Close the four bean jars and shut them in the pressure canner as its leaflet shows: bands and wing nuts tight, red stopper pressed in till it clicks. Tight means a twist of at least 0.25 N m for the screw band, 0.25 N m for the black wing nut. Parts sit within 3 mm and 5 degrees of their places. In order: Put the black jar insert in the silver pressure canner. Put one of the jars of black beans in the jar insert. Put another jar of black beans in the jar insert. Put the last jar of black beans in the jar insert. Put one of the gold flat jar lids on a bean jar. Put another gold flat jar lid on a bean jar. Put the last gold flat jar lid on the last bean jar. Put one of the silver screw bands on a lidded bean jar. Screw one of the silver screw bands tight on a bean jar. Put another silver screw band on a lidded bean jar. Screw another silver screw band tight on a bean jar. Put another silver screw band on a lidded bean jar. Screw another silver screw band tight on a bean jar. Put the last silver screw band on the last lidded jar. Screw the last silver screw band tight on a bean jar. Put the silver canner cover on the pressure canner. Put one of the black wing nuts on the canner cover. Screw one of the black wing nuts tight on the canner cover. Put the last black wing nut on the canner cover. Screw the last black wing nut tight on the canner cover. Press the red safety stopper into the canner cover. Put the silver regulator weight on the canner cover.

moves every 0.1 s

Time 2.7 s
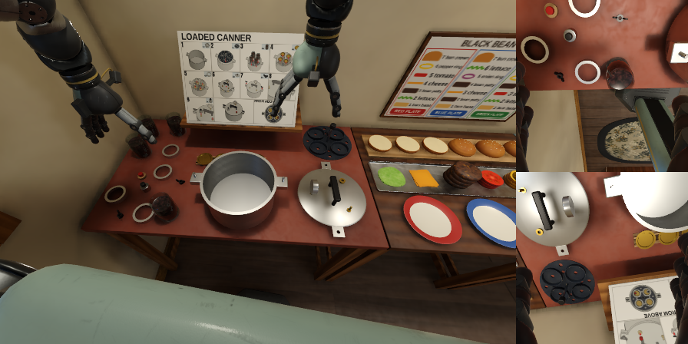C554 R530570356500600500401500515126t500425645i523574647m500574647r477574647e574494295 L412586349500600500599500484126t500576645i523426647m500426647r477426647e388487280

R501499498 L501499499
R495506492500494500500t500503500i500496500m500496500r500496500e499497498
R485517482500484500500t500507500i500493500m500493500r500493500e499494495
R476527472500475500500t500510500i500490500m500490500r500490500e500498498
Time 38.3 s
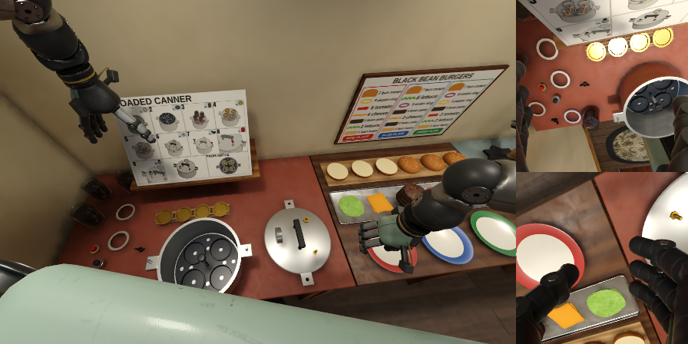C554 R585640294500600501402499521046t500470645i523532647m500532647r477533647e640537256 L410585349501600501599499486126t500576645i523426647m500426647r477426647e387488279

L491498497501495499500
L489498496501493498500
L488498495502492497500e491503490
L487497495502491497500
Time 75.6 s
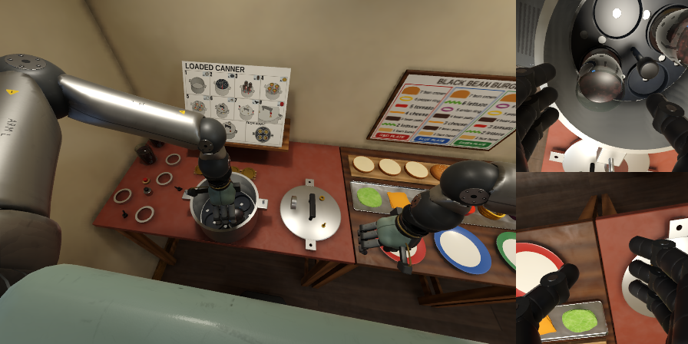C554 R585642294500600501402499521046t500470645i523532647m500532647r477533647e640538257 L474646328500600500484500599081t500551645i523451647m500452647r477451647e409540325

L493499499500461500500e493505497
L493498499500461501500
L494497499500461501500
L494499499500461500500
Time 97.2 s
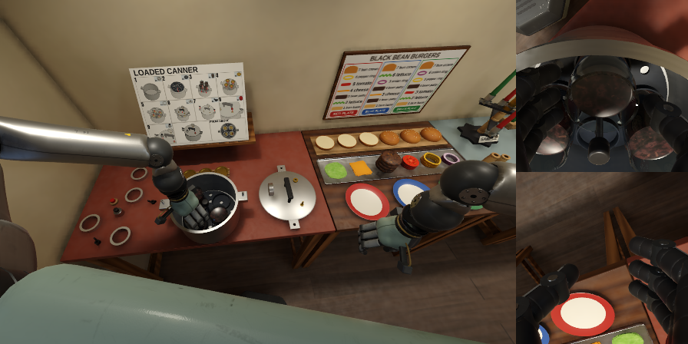C554 R585642294500600501402499521046t500470645i523532647m500532647r477533647e640538257 L441661327500600500421500562076t500548645i523456647m500454647r477456647e382548308

L500470499t500503500i500495500m500497500r500496500
L497464498500490500500i500495500
L494468496500476500500
L492479495500467500500
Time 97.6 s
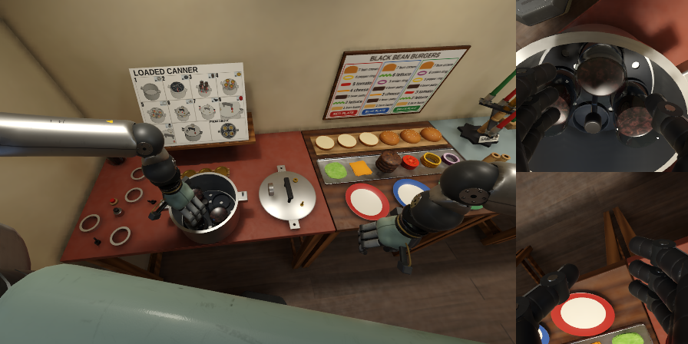C554 R585642294500600501402499521046t500470645i523532647m500532647r477533647e640538257 L440647326500600500412500548080t500550645i523452647m500452647r477452647e378543303

L490490495500462501500e493496492
L490496495500461501500e494499493
L491496495500461500500e493501491
L490496494500461500500e492501490
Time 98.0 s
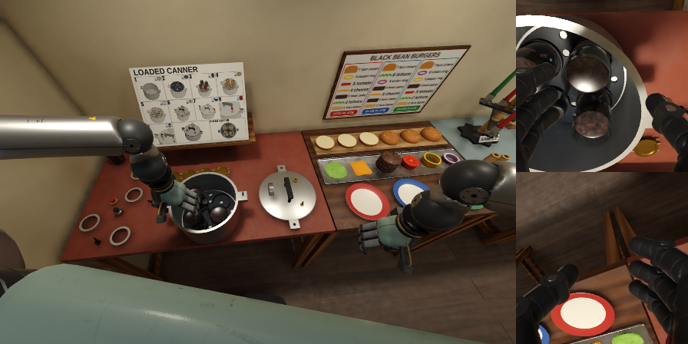C554 R585641294500600501402500521046t500470645i523532647m500532647r477533647e640538256 L435644324500600500400500491081t500550645i523451647m500452647r477452647e374542299

L490496494500462500500e494500491
L490496494500462500500
L490496495500461500500
L491496495500461500500
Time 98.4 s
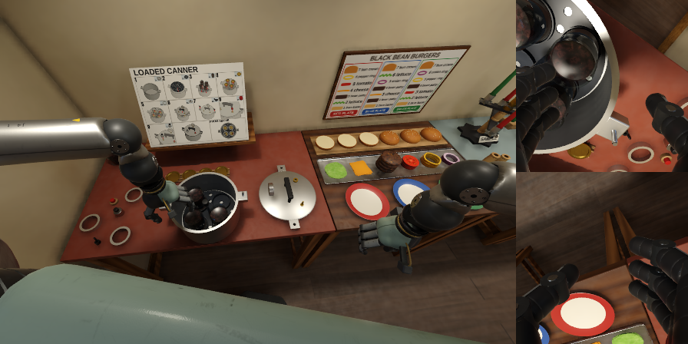C554 R585641294500600501402499521046t500470645i523532647m500532647r477533647e640538257 L431643323500600500422500437081t500550645i523451647m500452647r477452647e370543294

L490497494500461500500
L491496494500462500500
L491496494500462500500e496499491
L492497495500467501500
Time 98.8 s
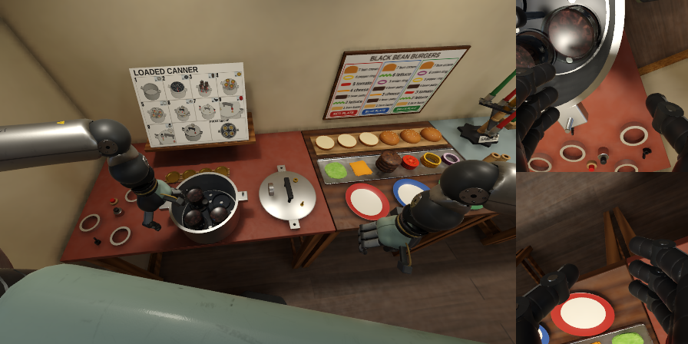C554 R585642294500600501402499521046t500470645i523532647m500532647r477533647e640538257 L427642320500600500470500405081t500550645i523451647m500452647r477452647e367544288

L494498496500474501500
L496498497500484500500
hold
L500499499
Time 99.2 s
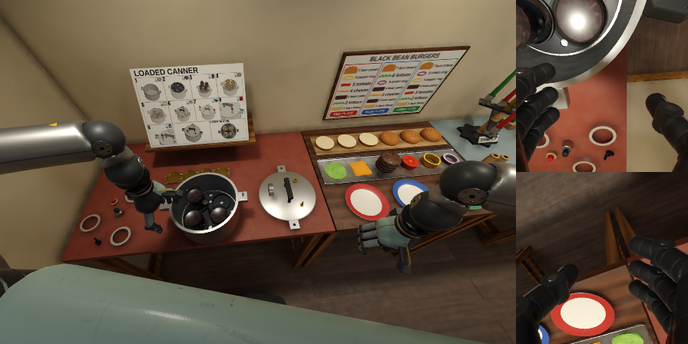C554 R585642294500600501402500521046t500470645i523532647m500532647r477533647e640538257 L425641320500600500496500400081t500550645i523451647m500452647r477452647e366545286

hold
hold
B504502497
B513505490
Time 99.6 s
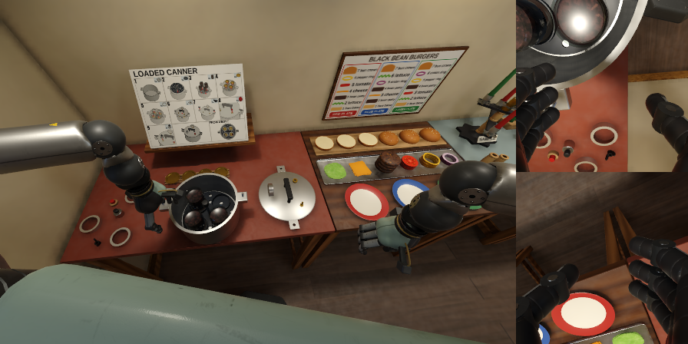C553 R585642294500600501402499521046t500470645i523532647m500532647r477533647e640538258 L425641320500600500496500400081t500550645i523451647m500452647r477452647e365545286

B525510480
B536514472
B544517466
B549519462
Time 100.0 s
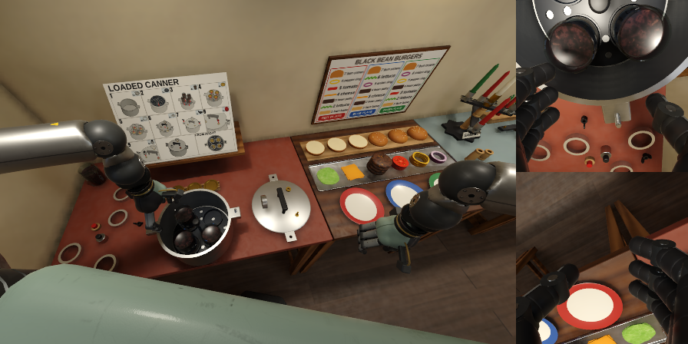C553 R585642295500600501402500521046t500470645i523532647m500532647r477533647e641538257 L425641320500600500496500400081t500550645i523451647m500452647r477452647e366545282

B551519460
B551519461
B547517464
B540515468
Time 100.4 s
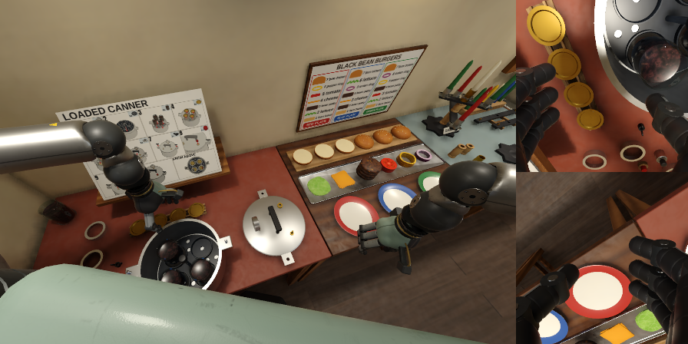C554 R585642293500600500402500521046t500470645i523532647m500532647r477533647e641538255 L425641319500600500496500400081t500550645i523451647m500452647r477452647e366544281

B530511476
B519508485
B508503494
hold
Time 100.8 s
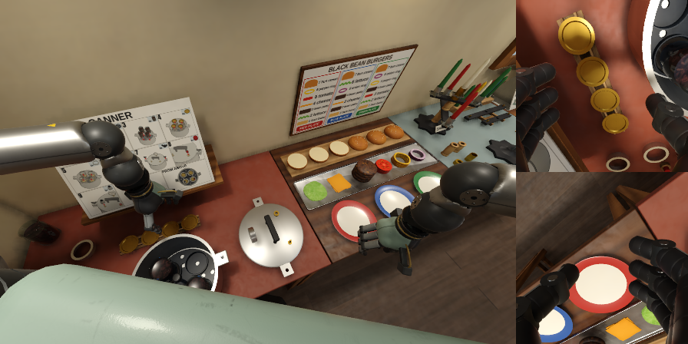C554 R585642293500600500402500521046t500470645i523532647m500532647r477533647e641538255 L425641318500600500496500400081t500550645i523451647m500452647r477452647e366544284

hold
hold
hold
hold
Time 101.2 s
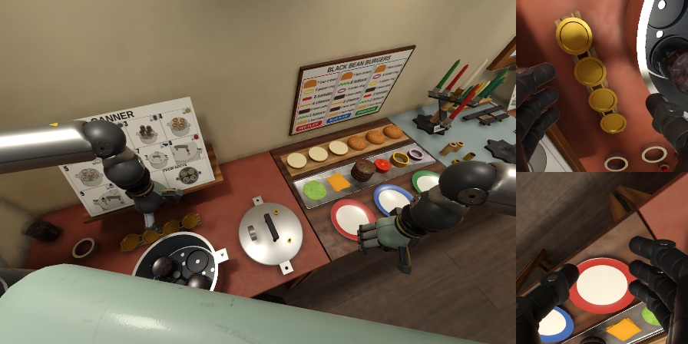C554 R585642294500600501402499521046t500470645i523532647m500532647r477533647e640538257 L425641320500600500496500400081t500550645i523451647m500452647r477452647e366545287

hold
hold
hold
hold
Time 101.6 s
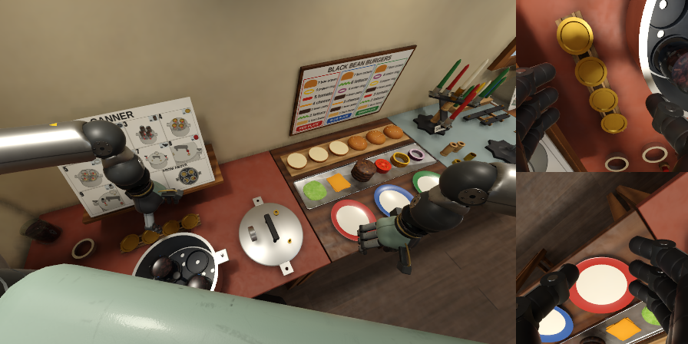C554 R585642294500600501402500521046t500470645i523532647m500532647r477533647e640538257 L425641320500600500496500400081t500550645i523451647m500452647r477452647e366545286

L483499494
L466500489
L456500484
L452499483
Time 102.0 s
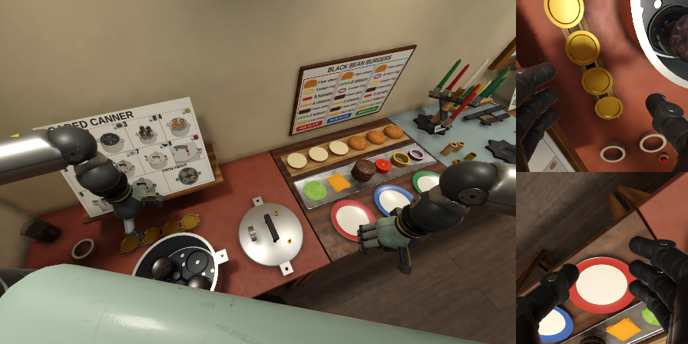C554 R585642294500600500402499521046t500470645i523532647m500532647r477533647e640538257 L413641315500600500496500400081t500550645i523451647m500452647r477452647e359547271

L452499483
L454499484
L457499486
L457499486e497494466
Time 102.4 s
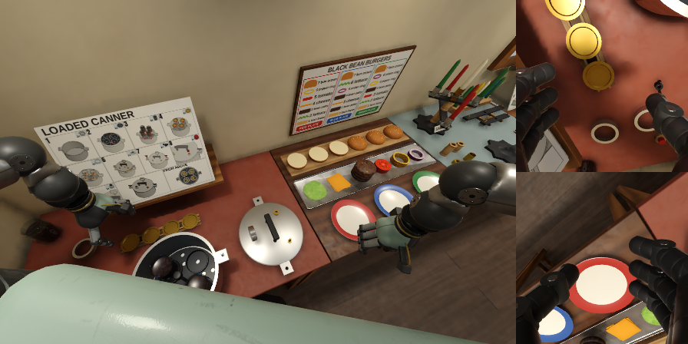C554 R585642294500600501402500521046t500470645i523532647m500532647r477533647e640538257 L390641309500600500496500400081t500550645i523451647m500452647r477452647e356550250

L458498486e499485471
Re499498501 L459498486500499501500e500482476
L461497489e501481481
L462497490500499501500e502484487
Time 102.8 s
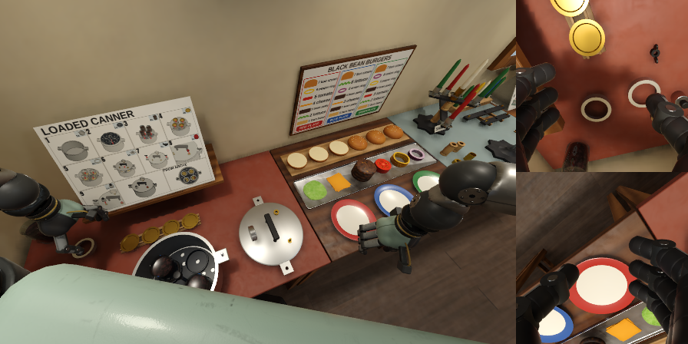C554 R585642294500600501402500521046t500470645i523532647m500532647r477533647e640538258 L372640304500600500496500400081t500550645i523451647m500452647r477452647e356543238

L462497494500499502500
L461500496
L462501498501499501500
L460502499501499502500
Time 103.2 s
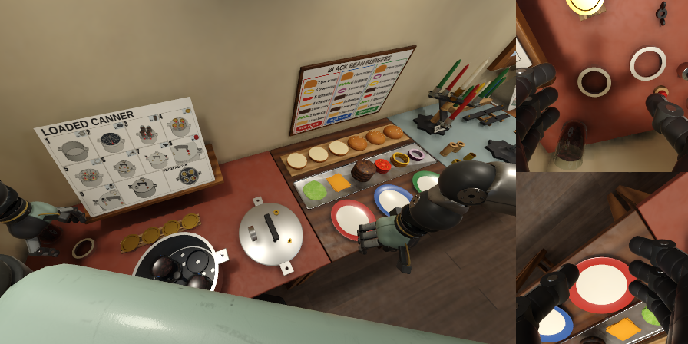C554 R585642294500600501402500521046t500470645i523532647m500532647r477533647e640537258 L357640302498600500498500400081t500550645i523451647m500452647r477452647e356539235

L459503499500499502500
L457503501500499502500
L450505503500498502500e498506512
Re500503500 L444507505
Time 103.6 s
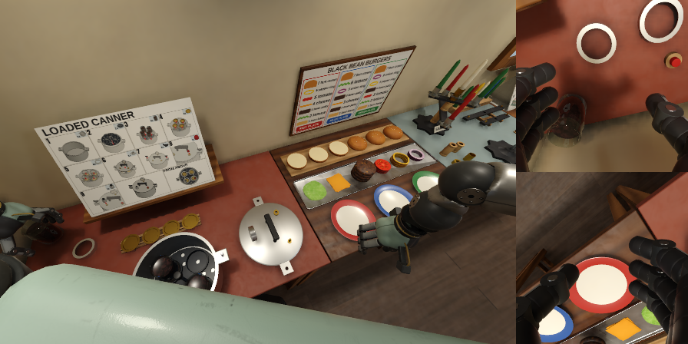C553 R585642294500600501402500521046t500470645i523532647m500532647r477533647e640538258 L333643303496600500500500400081t500550645i523451647m500452647r477452647e356541239

L442510511500499502500
L444512515500499502500
L451513519501499502500
L458514521
